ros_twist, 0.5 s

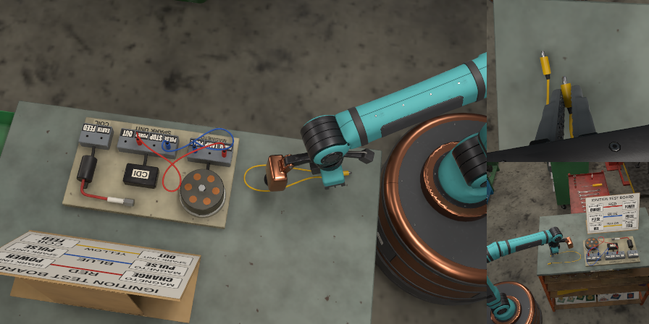R 433 361 68, -20 -12 -97, -55 84 1, 10. Base. Camera 414 952 1436, 15 -36 -92, -90 -43 1

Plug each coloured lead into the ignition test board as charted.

twist: {linear: {x: 0.214, y: 0.049, z: 0.118}, angular: {x: 0.48, y: -0.60, z: 0.24}}
gripper: {position: 0.000}
cmd_vel: {linear: {x: 0.000, y: 0.000}, angular: {z: 0.000}}
